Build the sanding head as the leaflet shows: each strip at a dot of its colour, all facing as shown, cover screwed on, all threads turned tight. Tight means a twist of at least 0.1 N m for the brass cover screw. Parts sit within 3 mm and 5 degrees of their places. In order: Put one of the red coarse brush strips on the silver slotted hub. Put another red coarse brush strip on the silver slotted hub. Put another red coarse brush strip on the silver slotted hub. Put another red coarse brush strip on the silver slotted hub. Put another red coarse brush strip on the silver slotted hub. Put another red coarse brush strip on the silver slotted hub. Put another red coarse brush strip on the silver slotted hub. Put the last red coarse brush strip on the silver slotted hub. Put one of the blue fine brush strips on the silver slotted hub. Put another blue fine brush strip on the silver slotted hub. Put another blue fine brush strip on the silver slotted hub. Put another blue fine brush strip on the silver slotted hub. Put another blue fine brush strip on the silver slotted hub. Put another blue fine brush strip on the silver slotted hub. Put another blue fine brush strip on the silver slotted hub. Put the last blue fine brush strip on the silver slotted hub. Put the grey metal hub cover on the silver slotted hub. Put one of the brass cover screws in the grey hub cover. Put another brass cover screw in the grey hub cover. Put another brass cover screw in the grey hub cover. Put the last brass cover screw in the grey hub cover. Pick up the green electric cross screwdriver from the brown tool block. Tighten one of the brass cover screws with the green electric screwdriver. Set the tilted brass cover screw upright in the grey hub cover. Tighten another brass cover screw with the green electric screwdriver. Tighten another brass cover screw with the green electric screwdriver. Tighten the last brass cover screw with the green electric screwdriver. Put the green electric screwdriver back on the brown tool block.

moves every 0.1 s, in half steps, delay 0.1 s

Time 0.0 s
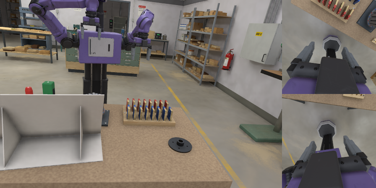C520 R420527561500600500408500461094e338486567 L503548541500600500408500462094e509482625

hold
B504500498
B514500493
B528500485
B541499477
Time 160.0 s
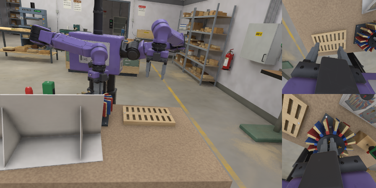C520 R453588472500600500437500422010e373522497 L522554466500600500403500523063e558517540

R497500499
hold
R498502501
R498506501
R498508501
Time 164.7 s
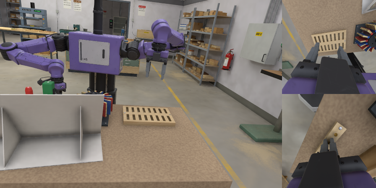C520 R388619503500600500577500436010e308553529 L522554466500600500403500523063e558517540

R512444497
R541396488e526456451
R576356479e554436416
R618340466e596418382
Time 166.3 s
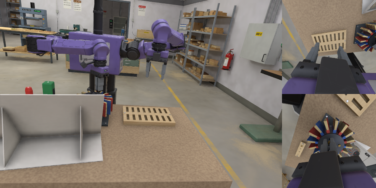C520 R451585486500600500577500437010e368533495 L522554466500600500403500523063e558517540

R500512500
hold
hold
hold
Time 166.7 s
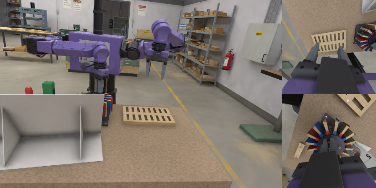C520 R451588485500600500577500437010e368535495 L522554466500600500403500523063e558517540

R499500498
R500502496
R501506497
R499510498
R500510500
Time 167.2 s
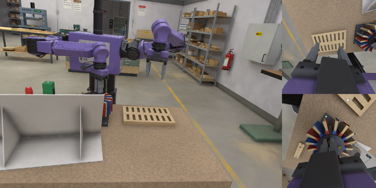C520 R451588485500600500577500436010e368535495 L522554466500600500403500523063e558517540

R498510501
Re502514499
hold
hold
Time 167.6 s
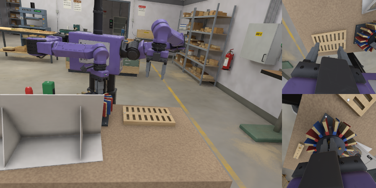C520 R451590485500600500577500437010e368536495 L522554466500600500403500523063e558517540

hold
hold
R500500500500500500510
R500500500500500500508
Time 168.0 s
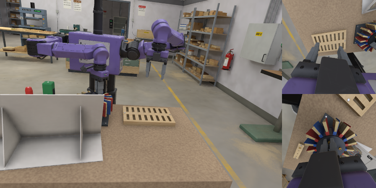C520 R451590485500600500577500437010e368537495 L522554466500600500403500523063e558517540

hold
hold
R500490500
R500472500
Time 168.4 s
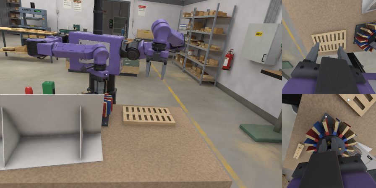C520 R451590485500600500577500437018e368538495 L522554466500600500403500523063e558517540

R500460500
R500462500
R490472502500492500500
R476486509500480500500
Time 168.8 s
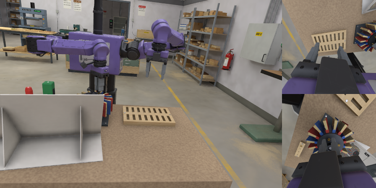C520 R451584485500600500577500437018e368534495 L522554466500600500403500523063e558517540

R447494518500458500500e446514503
R413500531502430499500e417534507
R380500540500404500505e383546518
R355502548500384500500e365554533
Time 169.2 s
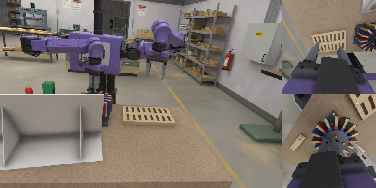C520 R442583488501600500591499460018e360535495 L522555466500600500403500523063e558517540

R342514554501374502500e356568550
R337534557501370502500e355582573
R342562554501374502500e361598594
R356590550499384503500e374608614
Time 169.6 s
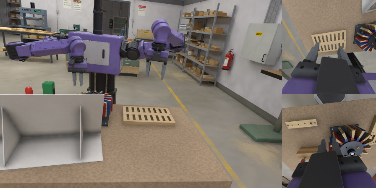C520 R416586496501600500596499529023e337546502 L522554466500600500403500523063e558517540

R382612541500404504500e403610619
R413624531500430504500e433602614
R446622520502456504500e464586594
R473608512e483568569
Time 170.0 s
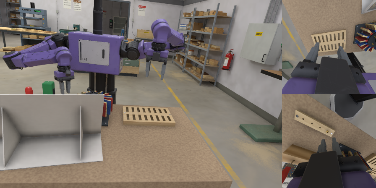C520 R397604503501600500568500573023e319564521 L521554466500600500403500523063e558517540

R489584505
R496560502
R498536501
hold
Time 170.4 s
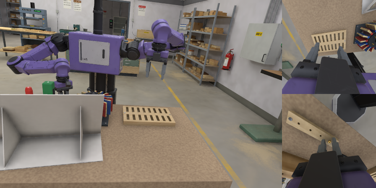C520 R395617504500600501563500577023e317574530 L522554466500600500403500523063e558517540

hold
hold
hold
R500500500500500500477
hold
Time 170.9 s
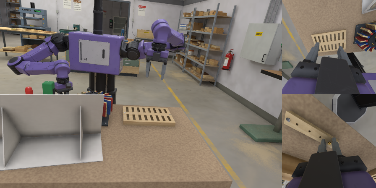C520 R395619504500600500563500577023e317574531 L522554466500600500403500523063e558517540

hold
hold
R500486500
R502462499
R516422493e510464454
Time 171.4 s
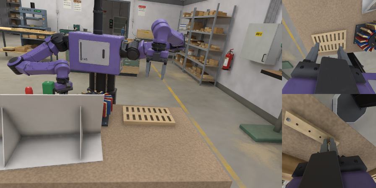C520 R395618504500600501563500577010e317574531 L522554466500600500403500523063e558517540

R540376482e531434413
R576348463e569412376
R616342445500498500500
R646364434
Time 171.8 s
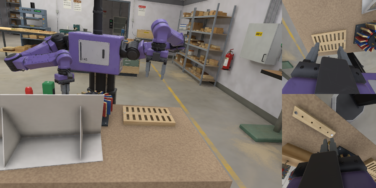C520 R400601501500600500564500577010e321565519 L521554466500600500403500523063e558517540

R661400429e657418391
R650438434e649452426
R626470445e629482455
R591496459
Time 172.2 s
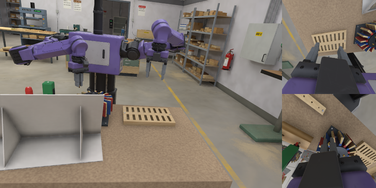C520 R425582490499600501563500578010e345550500 L522555466500600500403500523063e558517540

R555520475
R526534486
R508538494
R502530499
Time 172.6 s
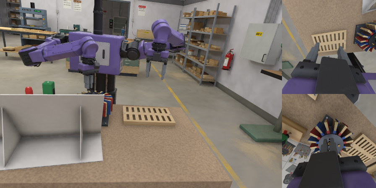C520 R437584484500600500563500578010e357551497 L522554466500600500403500523063e558517540

hold
hold
R500502500
hold
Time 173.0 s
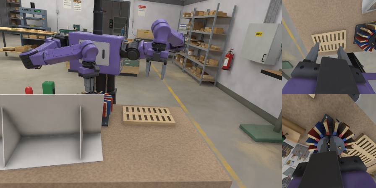C520 R438587484500600500563500578010e357554497 L522554466500600500403500523063e558517540

hold
R502500499
R504502498
hold
R502504499
R499506498
